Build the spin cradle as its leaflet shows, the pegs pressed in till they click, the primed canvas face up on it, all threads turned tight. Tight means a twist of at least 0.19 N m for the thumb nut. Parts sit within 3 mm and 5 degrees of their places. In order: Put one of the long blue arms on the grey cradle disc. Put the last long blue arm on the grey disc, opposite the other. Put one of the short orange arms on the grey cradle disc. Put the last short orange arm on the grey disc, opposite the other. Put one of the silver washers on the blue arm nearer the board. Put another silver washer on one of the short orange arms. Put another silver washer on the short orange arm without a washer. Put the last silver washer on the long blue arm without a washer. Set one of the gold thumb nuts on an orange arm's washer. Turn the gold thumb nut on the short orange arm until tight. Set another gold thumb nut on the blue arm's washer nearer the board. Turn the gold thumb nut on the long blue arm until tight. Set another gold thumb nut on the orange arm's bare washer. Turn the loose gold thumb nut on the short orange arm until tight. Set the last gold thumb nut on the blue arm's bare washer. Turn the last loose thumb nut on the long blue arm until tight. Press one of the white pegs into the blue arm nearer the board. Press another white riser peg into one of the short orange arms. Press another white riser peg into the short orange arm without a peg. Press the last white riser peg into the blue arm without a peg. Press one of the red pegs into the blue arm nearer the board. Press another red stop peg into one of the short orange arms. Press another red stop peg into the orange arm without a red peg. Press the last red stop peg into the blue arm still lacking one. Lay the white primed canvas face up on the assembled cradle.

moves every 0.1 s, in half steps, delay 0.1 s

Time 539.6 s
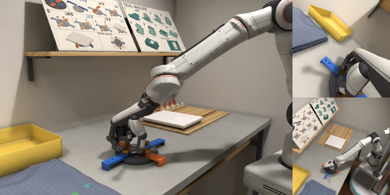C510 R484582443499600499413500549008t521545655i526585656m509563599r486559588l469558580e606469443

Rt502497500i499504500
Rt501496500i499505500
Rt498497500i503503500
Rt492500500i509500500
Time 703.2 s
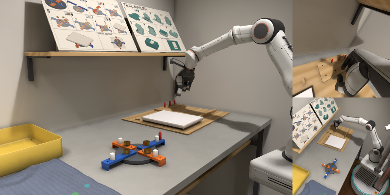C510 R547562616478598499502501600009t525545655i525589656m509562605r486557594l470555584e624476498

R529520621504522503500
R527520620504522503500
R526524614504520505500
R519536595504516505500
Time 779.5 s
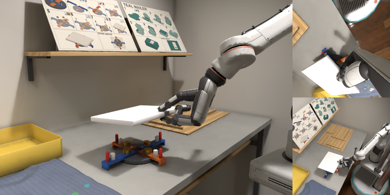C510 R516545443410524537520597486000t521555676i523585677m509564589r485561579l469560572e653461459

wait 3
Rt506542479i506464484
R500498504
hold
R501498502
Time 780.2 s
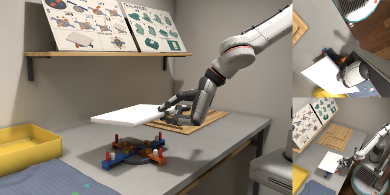C510 R515545443410524537520597486000t522555676i524585677m509564589r485561579l469560572e653461459

hold
hold
R498510501
R495522498502502499500
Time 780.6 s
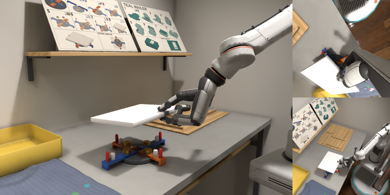C510 R515546443410524536520597486000t522555676i524585677m509564589r485561579l469560572e653461459

R495528498
R495530498502500499500
R497532499501500497500t507542479
R499534498
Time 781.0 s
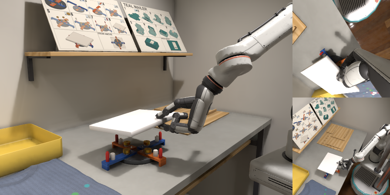C510 R514553442411525538521597487000t521555676i524585677m509564589r485561579l469560572e648461457

R500534500
R503534501
R503530501
R503524501
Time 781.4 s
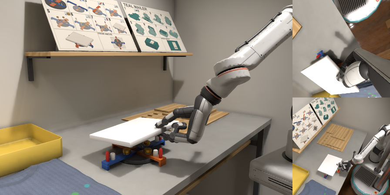C510 R513561442411525538522597487000t522555676i524585677m509564589r485561579l469560572e643462454

R503512501
hold
hold
R501498502
hold
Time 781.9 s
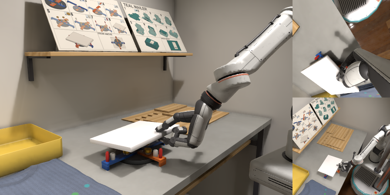C510 R513563442411525538522597486000t522555676i524585677m509564589r485561579l469560572e642462454

hold
hold
Rt508542478
hold
hold
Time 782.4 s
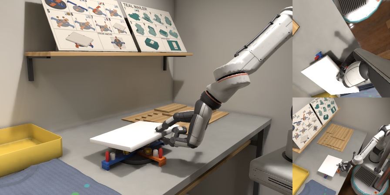C510 R513563442411526538522597486000t522555676i524585677m509564589r485561579l469560572e642462454

R502506499501502502500
R504512498504502503500
R504516498
R504516500501500502500
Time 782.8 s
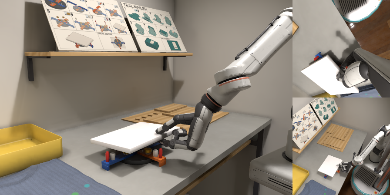C510 R514566442411524539521597488000t523555675i524586677m509564589r485561579l469560572e640462453

R503516501
R501514502499500498500
R499512503497500495500
R498508505497500493500
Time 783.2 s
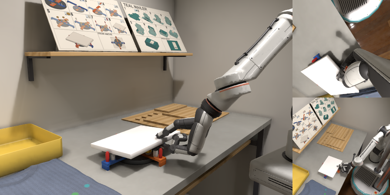C510 R514569442412525539522597487000t522556675i524586677m509564589r485561579l469560572e639462452

R498504505497500495500
hold
hold
R500500500
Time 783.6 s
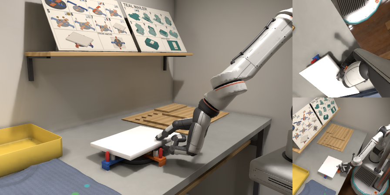C510 R513570442412529539525596486000t523556675i524587678m509564589r485561579l469560572e638463452

R500502500
R501506502
R501508502
R501508502
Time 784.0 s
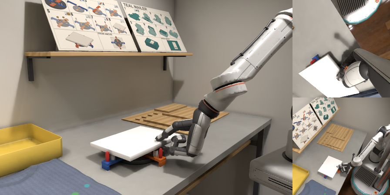C510 R513571442412529539525596486000t522557675i524587678m509564589r485561579l469560572e637463452

R501508502
R501508502t508540480
R501508502
R501508502
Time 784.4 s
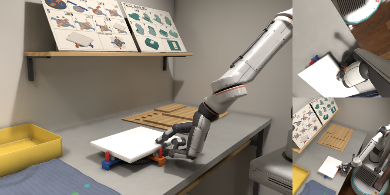C510 R513573442412528539525596486000t523557675i524587678m509564589r485561579l469560572e636463451

R501498502500500500500
hold
hold
hold
hold
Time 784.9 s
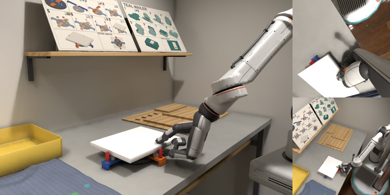C510 R513573442412528539524596486000t523557675i524587678m509564589r485561579l469560572e636463451

hold
Rt507536483i505465485
R501498502497500499500t503517494i501483495
Rt501500500i502500500
Rt502499500i502501500
Rt501499500i501501500
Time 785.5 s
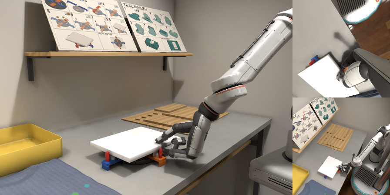C510 R513573442412528539525596485000t521556675i522588678m509564589r485561579l469560572e637463451

Rt501498500i500501500
Rt500497500i500503500
Rt500484500i499509499m500498507r500498506l501498505
Rt499483501i498510500m500497510r500498505l501496507
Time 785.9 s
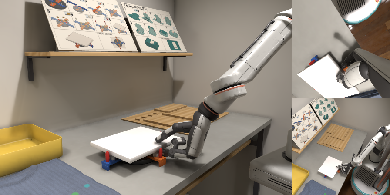C510 R513573442412529539525596485009t522549675i523594678m509563590r485560581l469559573e636463451

Ri498506500m500499512r500498510l502496506
Ri499500500m499500509l501499505
Ri500497500m499501505r500501505l501500505
R501498502m500500503r500500503
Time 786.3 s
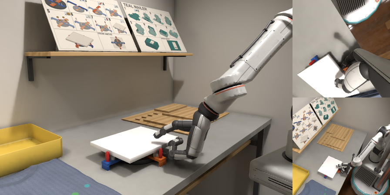C510 R513573442412529539525596485023t521536676i522599678m509561603r486558590l470556581e636463451

Rr500500502l500500503
Rm500500502r500499502
R501496502
Rr500499501
hold
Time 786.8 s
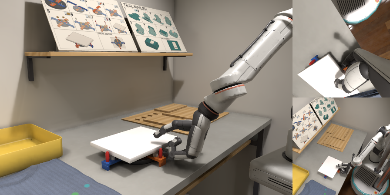C510 R513572442412529539525596485023t521536676i522598678m509561605r486557593l469556584e637463452

R502498499
R512498497
R523496491
R534494488
R538490486
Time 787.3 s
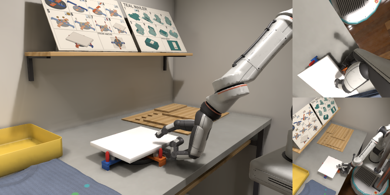C510 R516572441412529539525596485023t521536676i522598678m509561605r486557594l469556584e638462452

R536474487
R526448490
R523428491
R521418492
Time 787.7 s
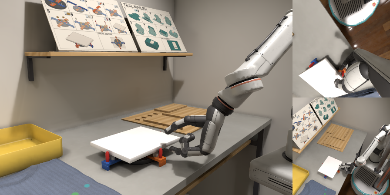C510 R524564438412529538525596485023t521536676i522598678m509561605r486557594l469556584e649461457

R517428494
R512448497
R504472498
R500488500
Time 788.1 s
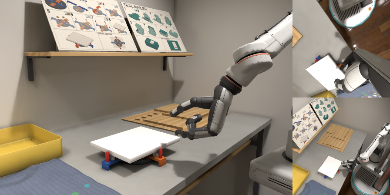C510 R527552436412529538525596485023t521536676i522598678m509561605r486557594l469556584e655461460

hold
hold
hold
hold
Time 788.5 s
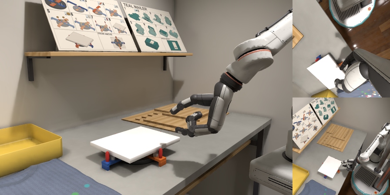C510 R527550436412529538525596485023t521536676i522598678m509561605r486557594l469556584e655461460

hold
hold
hold
hold
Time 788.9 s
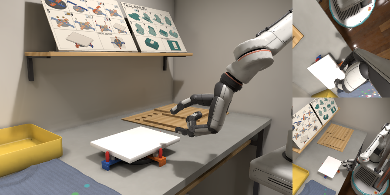C510 R527550436412529539525596485023t521536676i522598678m509561605r486557594l469556584e655461460

hold
hold
hold
hold
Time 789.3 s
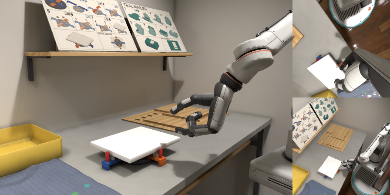C510 R527550436412529539525596485023t521536676i522598678m509561605r486557594l469556584e655461460

done
